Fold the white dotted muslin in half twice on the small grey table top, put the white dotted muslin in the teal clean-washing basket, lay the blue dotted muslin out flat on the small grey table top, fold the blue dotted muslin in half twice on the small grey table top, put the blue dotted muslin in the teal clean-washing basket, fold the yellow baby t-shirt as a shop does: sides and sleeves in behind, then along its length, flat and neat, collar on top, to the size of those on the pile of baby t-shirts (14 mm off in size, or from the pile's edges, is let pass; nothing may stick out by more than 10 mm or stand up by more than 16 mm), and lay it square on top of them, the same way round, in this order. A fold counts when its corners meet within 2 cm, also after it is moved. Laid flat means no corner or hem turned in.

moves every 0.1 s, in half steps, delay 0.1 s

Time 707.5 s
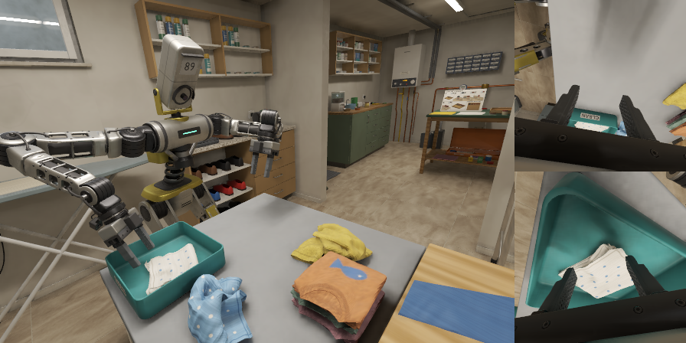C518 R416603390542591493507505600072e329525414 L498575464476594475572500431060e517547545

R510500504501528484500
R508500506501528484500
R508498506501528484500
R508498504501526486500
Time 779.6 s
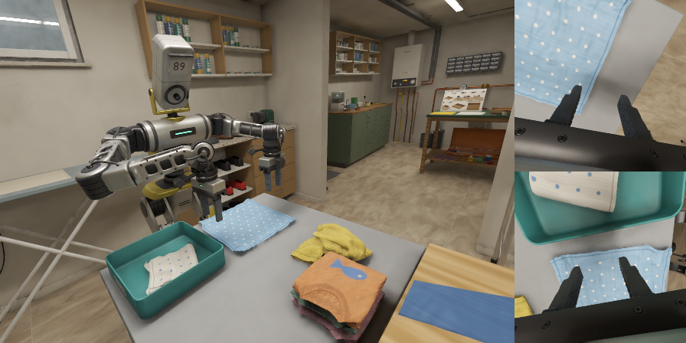C518 R462592416500600501432499573050e394548402 L514591464500600500569500572050e519548533

R542520462500556500500 L538522448498560500500e490492456
R542526464500556498500 L538528450498560500500e486500457
R543530466498554498496 L536532452500560498496e482504455
R539530468498550500500 L532534455500558498500e482498453
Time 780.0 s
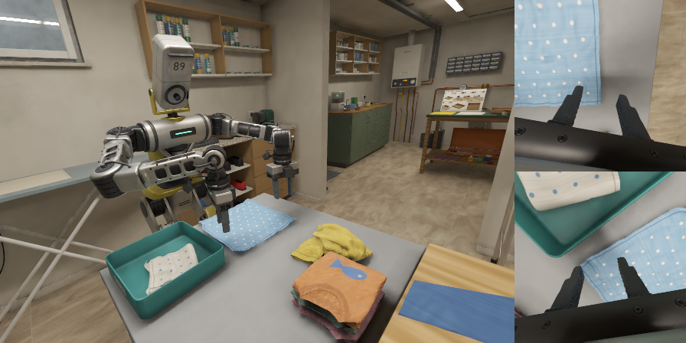C518 R473597407500600500473500596046e401550405 L523597452500600501595500531046e516548523

R535530470500548500500 L528534459500554498500
R527526477500540498500 L523528467498544500500
R521520483500528498500 L515522475498534500500
R512512491500516500500 L509512486500520500500
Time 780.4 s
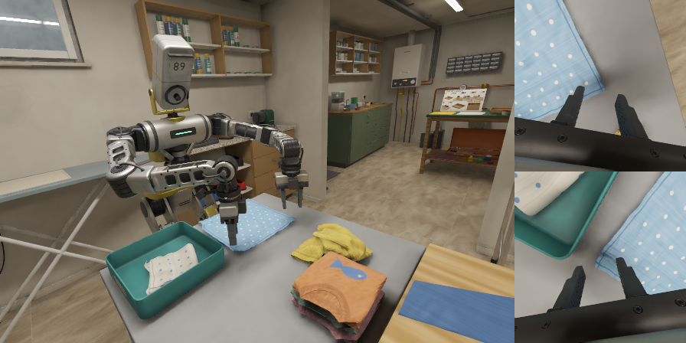C518 R478602402500600500501500600046e407552409 L527602445500600500600500500046e512548515

hold
L500500500
hold
R500502500500498500496 L500502502500498500496
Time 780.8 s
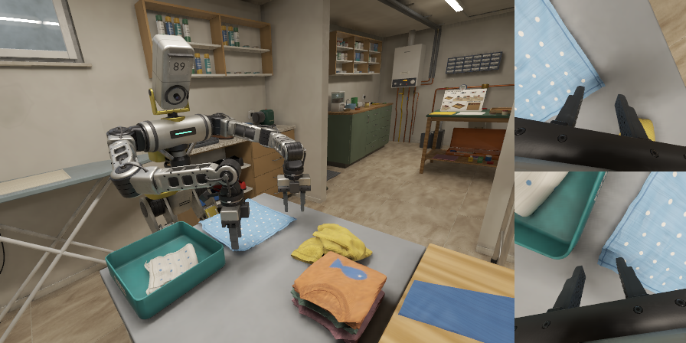C518 R479603401500600500506500600046e408552409 L528603444500600500600500494046e511548514

R502510498 L502512500
R506520496500498500496 L502522500500498500494
R508526496 L502526500500496502500
R506526498502498500500 L502526500
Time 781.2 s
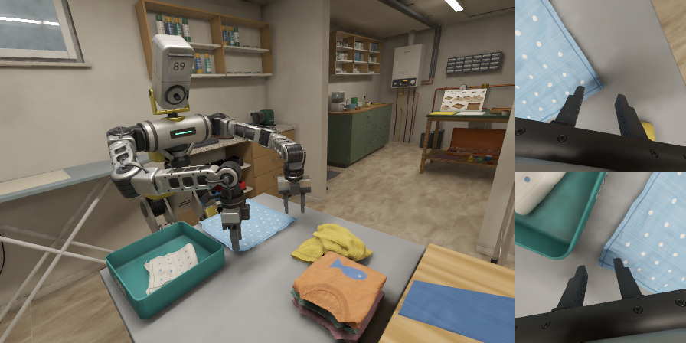C518 R480607400500600500504500600039e409553410 L528607444499600501600501497040e511550514

R506526496 L502526500500498502497
R506524496 L502526500500498502500
R504518498 L502518500
R502512500500500500497 L500512500
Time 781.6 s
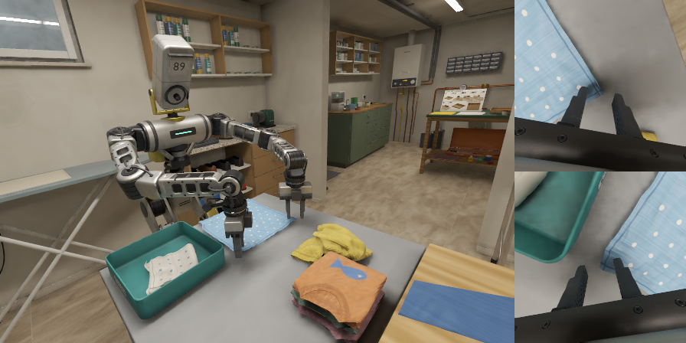C518 R481612400500600501504499600039e410555412 L529612444498600501600502498037e510552513

R500510500 L500508500
R500510500 L500510500
R500508500 L500510500
R500508500500500500495 L500508500500500500495
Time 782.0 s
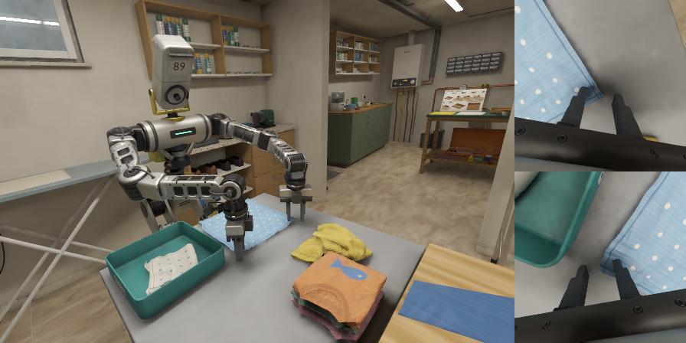C518 R481614400500600501504499600036e411556412 L529614444498600500600502498037e509553513

R500504502 L498504500
R500504504502500500495 L496504500500498500494
R500504506 L494504500
R500504506500500500495e498496498 L494504500500500500495
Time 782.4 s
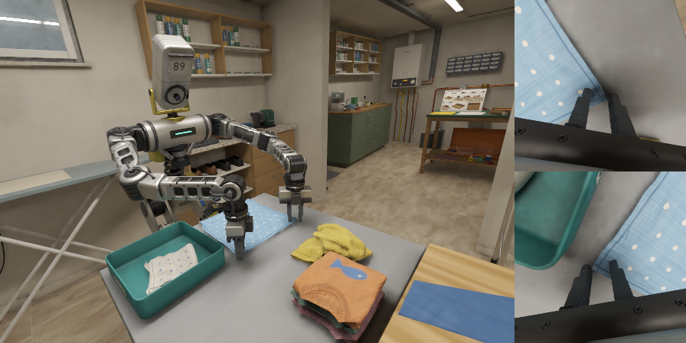C518 R481614400500600502504498600026e411556412 L528614444498600500600502499026e509553513

R500504508500500500500 L494504500
R500504506502500500491 L494504500500500502492
R498504506 L494504500
R498504504500500500497 L494504502500500500497
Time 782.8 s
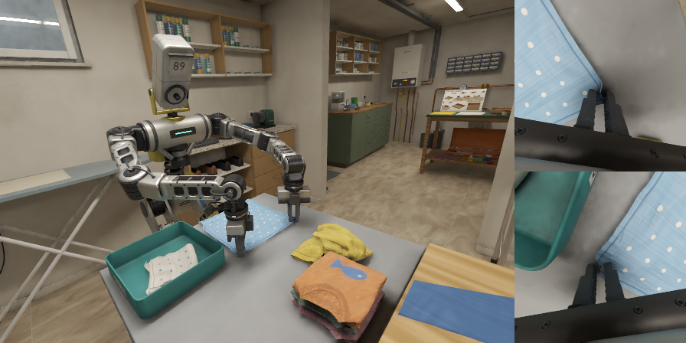C518 R482614402500600503503497600012e410555412 L527614444497600500600503498013e509553513

R498504506 L492504502
R498504506500500500497 L494504500500500500496
R498504506 L494504500
R498504504500500502505 L496504500502500500505
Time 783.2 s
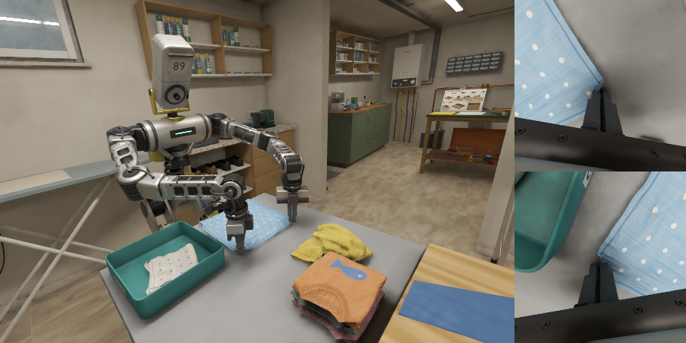C518 R482614403501600503503497600003e410556412 L526614444497600500600503498003e510554514

hold
L498504500
R500504500
R500504500500500500495 L498504500500500500495
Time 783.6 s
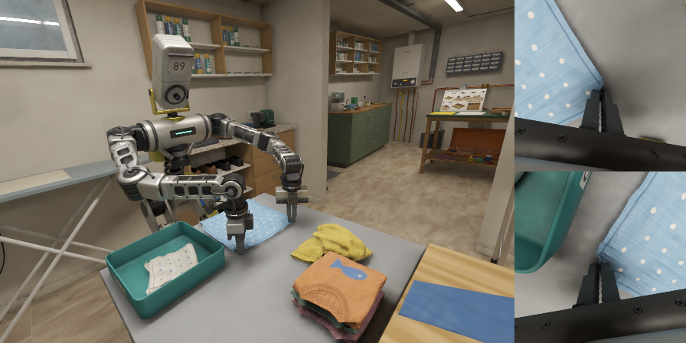C518 R482614403500600503503497600006e410556412 L525614444498600500600502498005e510554514

hold
hold
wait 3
R498494500500496500500 L498494502500506500500
R496484502498488500500 L498482504500512498500
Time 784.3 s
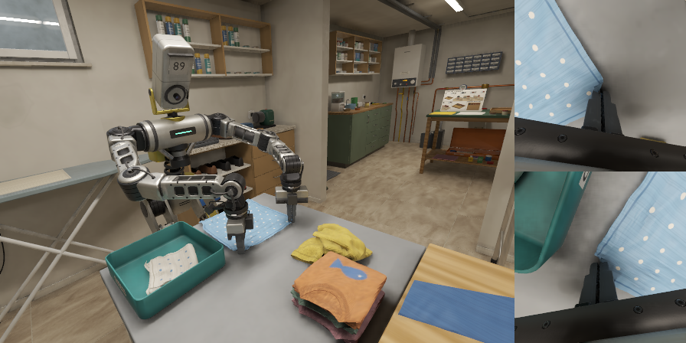C518 R482614404500600503503497600002e410556412 L525614444498600500600502498002e510554514

R494470504496480500500 L496468506500518496500
R492460508496476500500 L492460508500524496500
R489458513496474500500 L489458513500526498500
R485460515498472500500 L485460517500526498500
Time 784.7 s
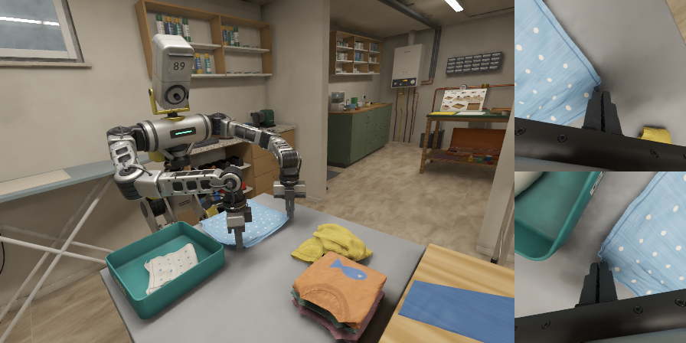C518 R480607405500600500488500599002e408553409 L524608446500600500599500483002e512551518

R481462521498472500500 L481462521500526498500
R479464523500474502500 L479464523500526500500
R477468525500476502500 L477468525502524500500
R475472527500476500500 L475472527502524500500e513484525
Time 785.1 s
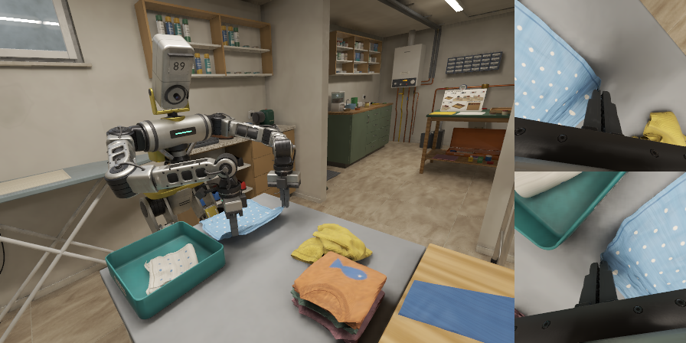C518 R476599410500600499468501595002e404550407 L519599450501600499594499465002e516548523

R473474529498474500500 L473474529500524498500
R473476529498476500500 L473476531500524498500
R471478531500476500500e477488487 L471480531500524500500
R469482531500476500500 L471482531500524500500
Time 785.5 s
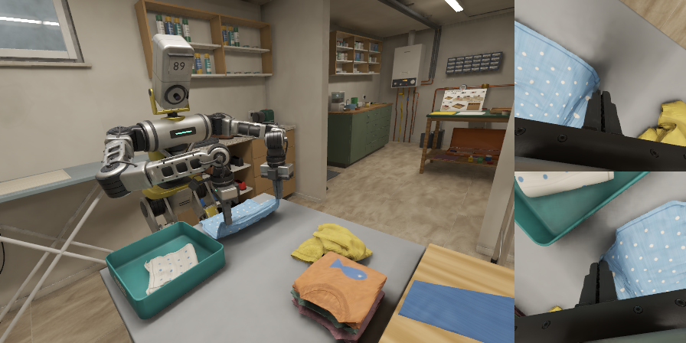C518 R471594416501600498452502588002e399549404 L514594457502600499586498449002e518546529

R469484533498474500500 L469484533500524498500
R469488533498474500500 L469486533500524498500
R469492533500476500500 L469492533500524500500
R469496533500476500500 L470496535500524500500
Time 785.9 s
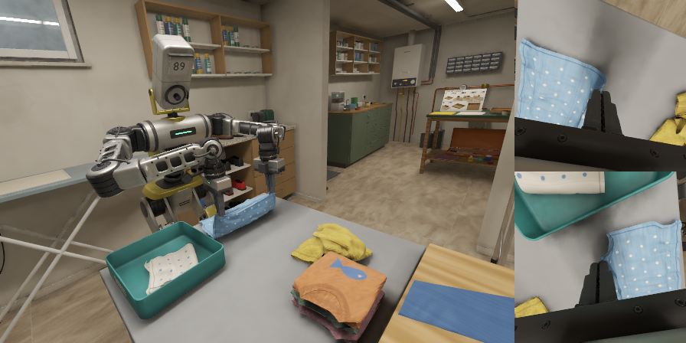C518 R464590423502600497436503577002e395548402 L507590464503600498575496434002e520546535

R470498535498474500500 L468500535500524498500
R468502535498474498500 L467502533500526498500
R468506535498474498500 L467504533498526498500
R469506533500474498500 L467506533498526498500
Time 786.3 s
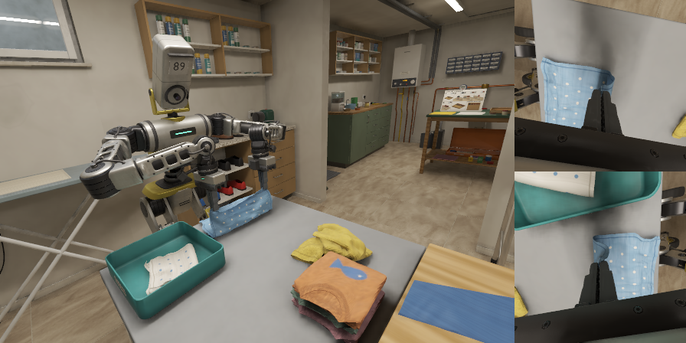C518 R458590431504600497423505563002e391549401 L500591471503600496561495421002e521546541

R469508533500474498500 L469508533498524498500
R469514533498474498500 L469514533498524500500
R471520533498474498500 L469518531498526500500e501500526
R473522531500474498500 L471522531498526498500
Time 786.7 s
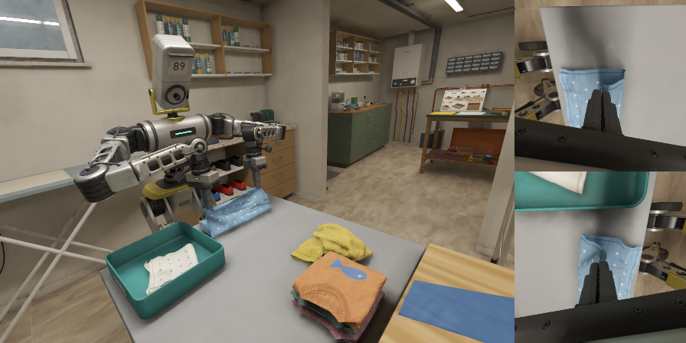C518 R451593438506600496412507547002e388551401 L493593478503600494546493411002e521547547

R473524529500472498500 L473524529498526498500
R475526529498472496500 L473526527498526500500
R479530525498472496500 L477530523496528500500
R481534521500470496500 L481534521496530498500
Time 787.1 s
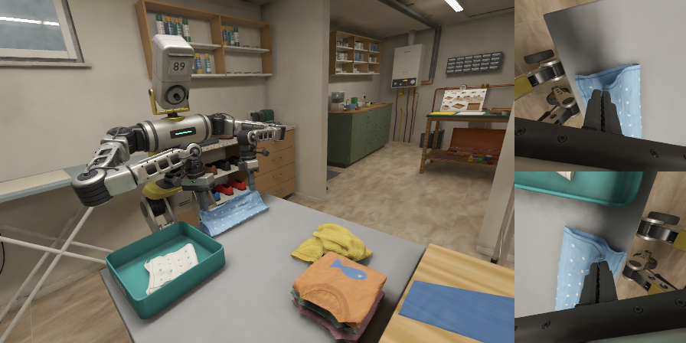C518 R446598445510599497405510528002e385554401 L488598484502600491528491404002e521549553

R485536517500470496500 L485536517496528498500
R489534513500472496500 L488534511496526500500
R494528508500478496500 L494530508496522500500
R496522504500482496500 L496522504496518500500
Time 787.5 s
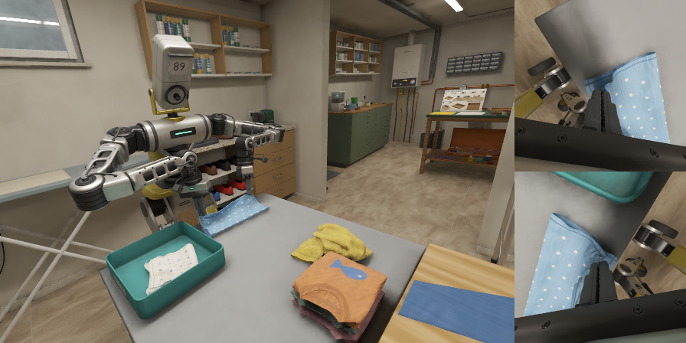C518 R443606448513599499401513508002e381557401 L485606488501599488508488401002e520552557

R498512502 L498512502
R500504500
L500500500
R500500500
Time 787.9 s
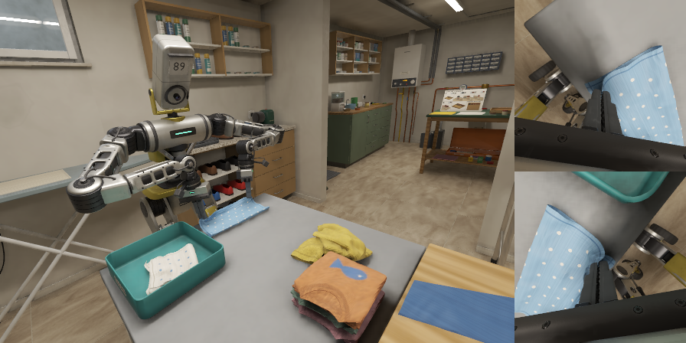C518 R443608448514599500401514502002e380558401 L484608488500599486502486401002e520553558

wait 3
R500502500 L500502500
R500506500 L500506500498502498500
R500510502500498498500 L500510500
R500512504500498496500 L502512502498500500500
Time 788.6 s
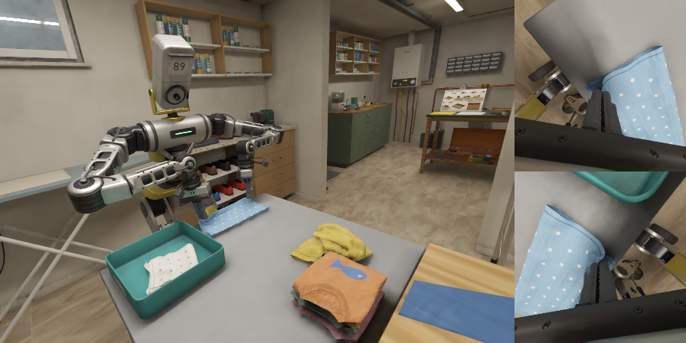C518 R442609448514599500401514502002e380558402 L484609488501599485501485401002e520553559

R498512504500500496500 L502512502496500500500
R498512502 L500512500496500500500
R500510502500500498500 L500510500
R500506502500500498510 L502508500500500500510
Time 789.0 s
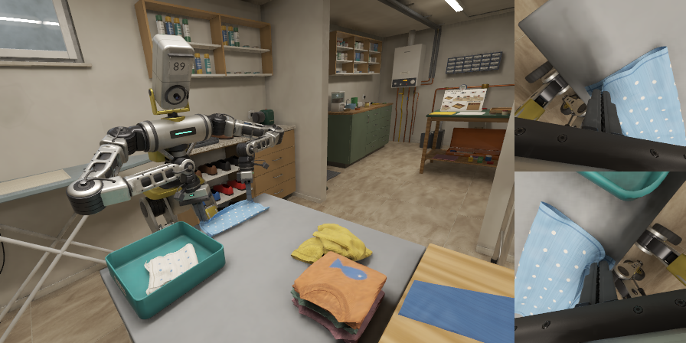C518 R442611449516599500401516502002e379560402 L484611488501599483502483401002e519554560

R496502500500500504507 L500504504504500500507
R494500500500500508505 L498502506508500500503
R494500500500500510500 L500500506510500502500
R492500500501500512509 L500498508512500501510
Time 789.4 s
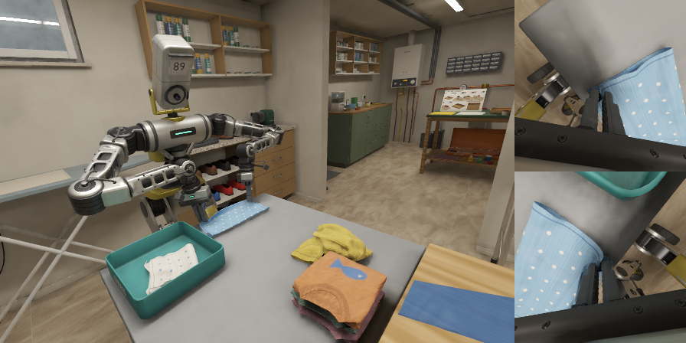C518 R441612449513599500401513502015e380560402 L484612489500599487502487401015e519554559

R492498500501500512500 L500498508512500499500
R492498500499500512507 L500498508512500499508
R492498500499500512500 L500498508512500499500
R494500500501500512500 L500500506510500500500
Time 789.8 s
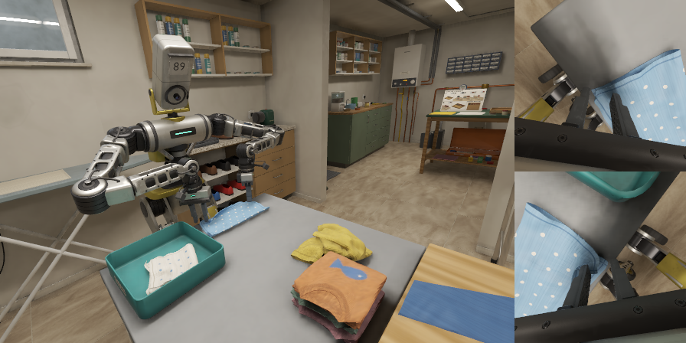C518 R440611450504600500400504502030e383559402 L484612491500600496502496400031e520554555

R496506498 L498508506
R496512500 L500512504502500500500
R488510501 L500508510
R482504501 L499504516
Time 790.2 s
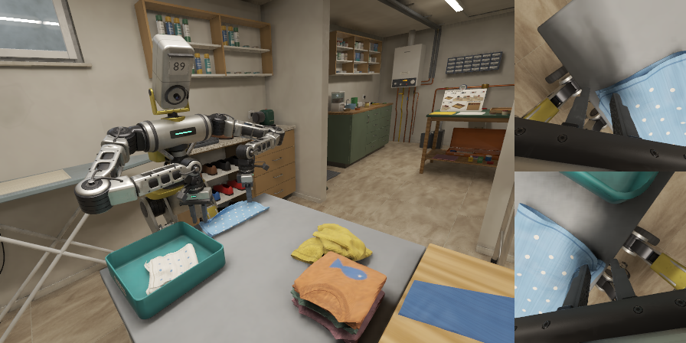C518 R438613450500600500400500502030e383560403 L485613493500600500502500400031e520555555

R480500501 L499500520
R480500499 L499500520
R480502499 L499500520
R480502499 L499500520
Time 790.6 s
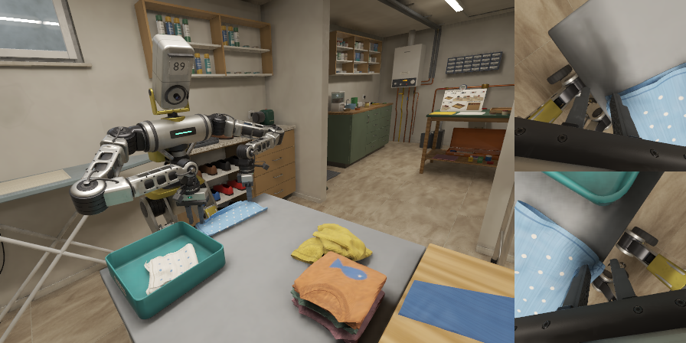C518 R434613449500600500400500502030e379560402 L484613496500600500502500400031e519554560

R480500501 L501500520
R480496501 L501498520
R486482501 L499484514
R494468498500502500509 L500468506502498500508
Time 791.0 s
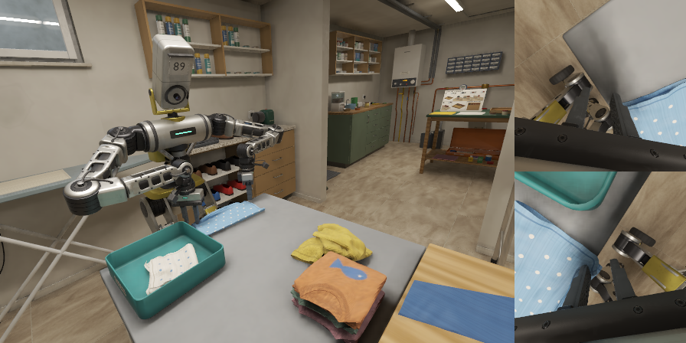C518 R430613450500600500400500502030e376559401 L484613501500600500502500400031e519553564

R506462496500508500500e512478495 L504462494500494500500
R518466493500516502514e520480495 L505464482500492500511
R528470491500522502500 L507470476500488502500
R532472489500524500510 L509472472500486500510
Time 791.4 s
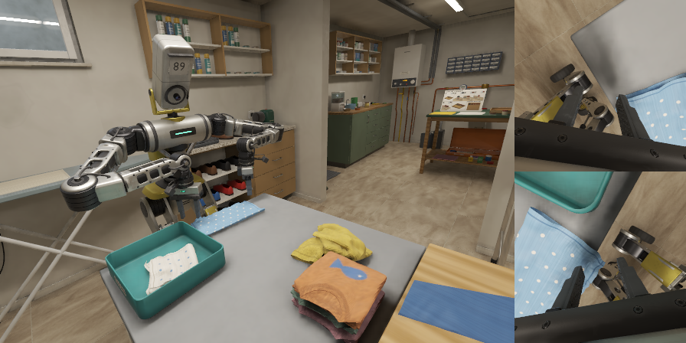C518 R433604448500600500401500512049e379555400 L485604498500600500508500400050e520550561

R532474491500526500500 L509474472500486500500
R528478491500524500506 L509476472500488500506
R524482491500520500500 L507482476500490500500
R518486493500514500500 L505486482500492500500
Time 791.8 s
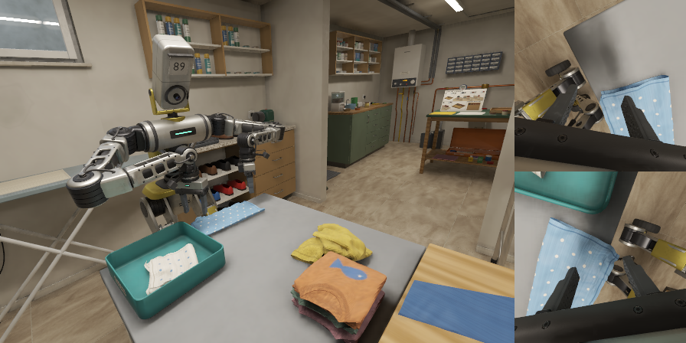C518 R438600446500600500404500528065e384553400 L487600492500600500516500401066e521549555

R510492498500508500500 L502492492
L500498498500498500500
hold
L500500500
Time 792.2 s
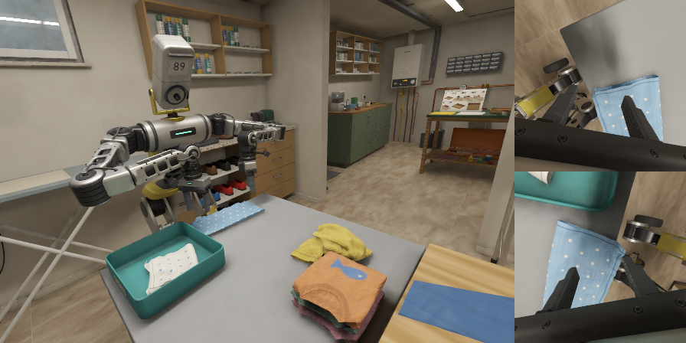C518 R440598446500600500406500533065e385553401 L487598491500600500519500402066e521549554

R500500500500498500500 L500500500500498500497
R506498498500492500500 L500502498500486500500
R514494495500486500500 L498504494500470500496
R522490493500478500500 L496506490500454500500e499504488
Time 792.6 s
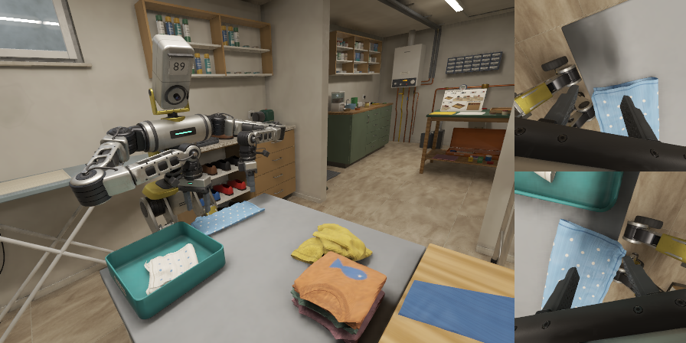C518 R442598445500600500404500528065e386552401 L487599490500600500530500405059e521549553

R526488491500474500497 L495506488500444500496e499504486
R528488491500470500500 L495508486500438500500e499506486
R530486491500470498500 L495508486500434500496
R532486491500470498500 L493508486500432500500
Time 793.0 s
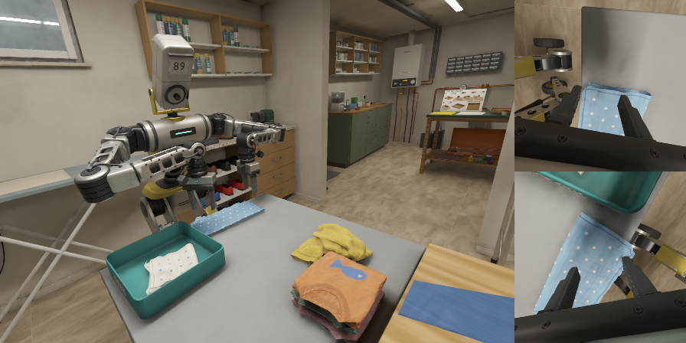C518 R448595443500600500400500507062e390550401 L486600487500600500568500427051e521551550

R532488493500468500500 L493508488498430500496
R534488493500468500500 L495510486498430500500
R534488495500468500497 L495510486500432500495
R536490494500468500500 L493512486500432500500
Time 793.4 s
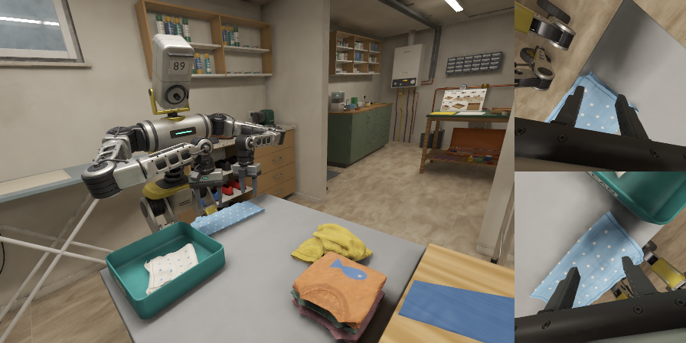C518 R455592442500600500401500483060e395548402 L485602485500600500595500470042e520554547

R540490494500468500500 L493512486500432500496
R544494498500468498500 L493514486500430500500
R546498500500466498500 L493518486498430500495
R550500504498466500500 L493520486496432498500e496516494
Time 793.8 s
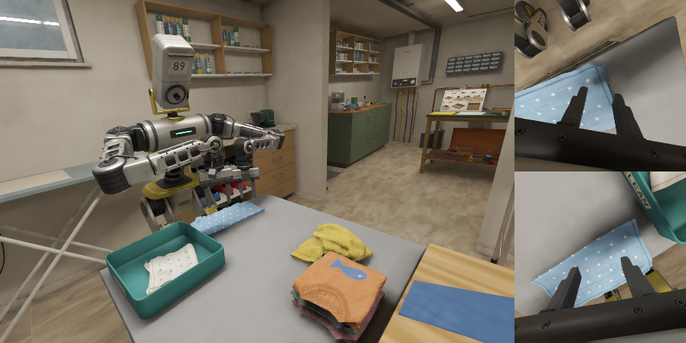C518 R464591441500600500409500459059e402546405 L483606482501600500598499521033e518558544

R552498506498468500500 L493522486494432498500e494516492
R553500512500470500500 L493524486492432496500
R551500518500474498500 L494526490492436494500
R541502518500484498500 L496520496494460496500
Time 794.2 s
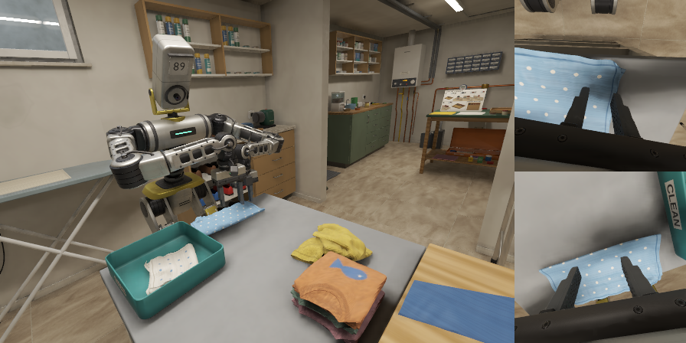C518 R475591443500600500420500440059e412545410 L482611479504600496576499565033e516563543

R527504515500492500500 L498514500498486500497
R521504513500496500500 L500510500
R521502513500496498500 L500508500
R521502513500496498500 L500508500
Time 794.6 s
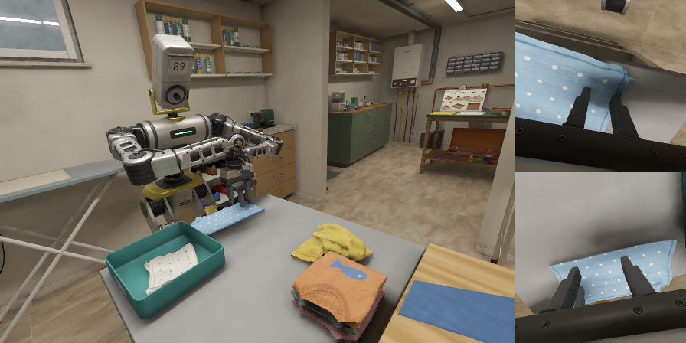C518 R480592446500600500423500436059e417545414 L482613479505600495572500570030e516564543

R519504511500496500500 L500508500
R510504508 L500506500
hold
R500500500
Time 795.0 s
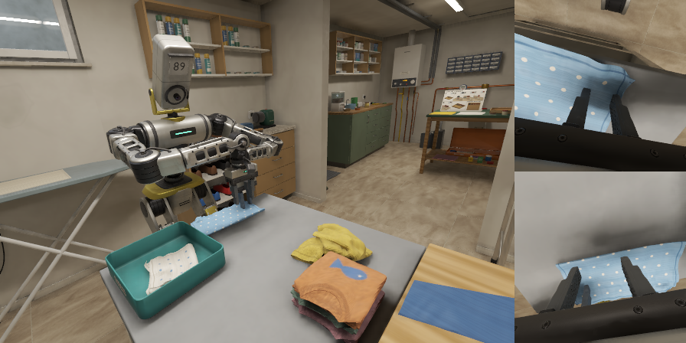C518 R483592448500600500424500435059e419545416 L482614479505600496572500570030e516564543

hold
R502500500
R506502506502498500500 L500502504
R511502512502498502500 L498502508
R515504517502498504500 L497502514
R519506523502498504500 L495502518
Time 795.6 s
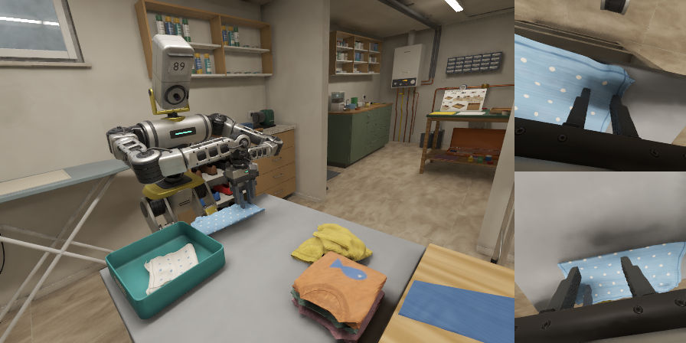C518 R485593449499600501425500434059e421545418 L481614480505600495572500570030e516564544

R523508527504498504500 L493502520
R525508527504498504500 L495502520500500500500
R525506527504496504500 L495502520
R523506527504496502500 L495502522
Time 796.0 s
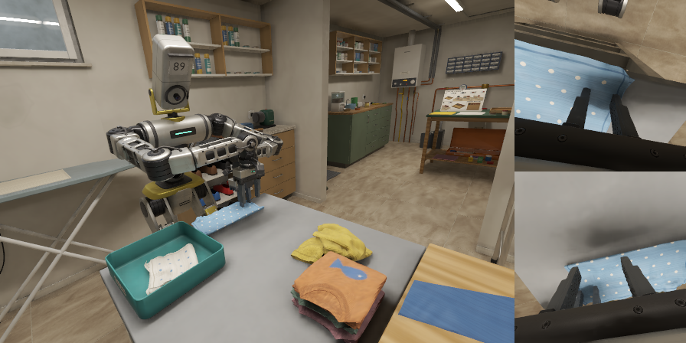C518 R490594455496600504426499433059e427546424 L480614484505600495572500570030e516564548

R521508525504498502500 L493502522
R521508523504498504500 L495502518
R519506519 L495502514
R515504517502498502500 L497502512500500500503
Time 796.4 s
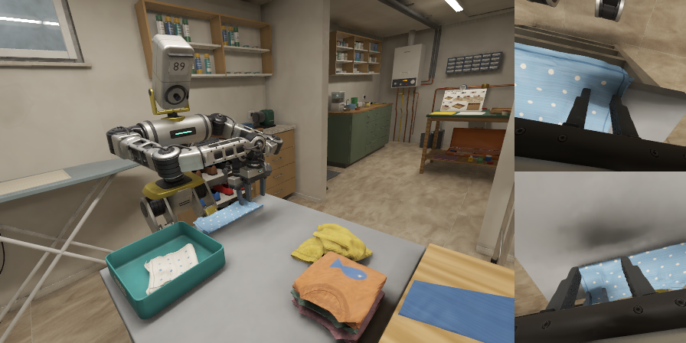C518 R495596461493600507428500431059e432546430 L479614488505600495572500570030e516564551

R511504516 L498496508
R509506520 L500490504500500500509
R511510526 L500480504
R511512530 L500472506498500502508
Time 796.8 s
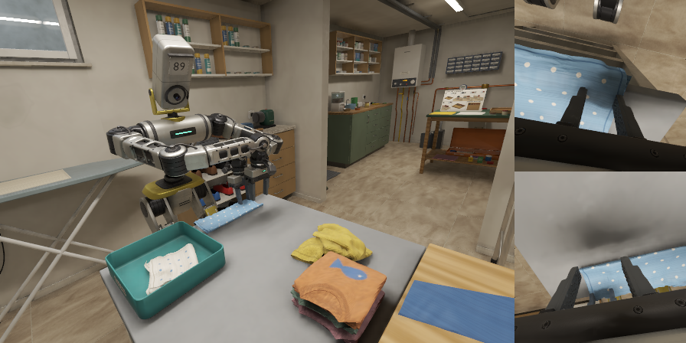C518 R497597464493599507428500430059e434546434 L479613489505600495572500570039e516564551

R509512528e511496520 L503472514490502508500
R505512522 L503476522481504517504
R503508514 L503482528475504523500
R500506510 L505488530471504525504
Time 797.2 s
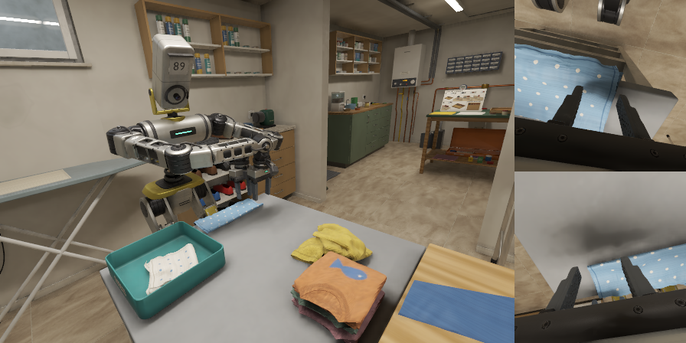C518 R498599470493599507428500430059e436546438 L479607493496599485572513568051e517559566

R500504506 L505490530469504525500
R498504506 L505490530469504525504
R498504504 L503492526469504525500
R498504502 L505492524471504523500
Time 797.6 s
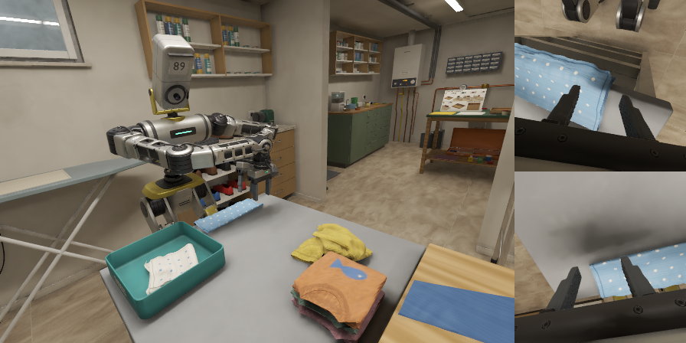C518 R498600471493599507428500430059e436547438 L481605499477591464569541560059e510547590

R500504502 L505492520477504517500
R500502502 L505494514483502513500
L502498508490500508500
hold
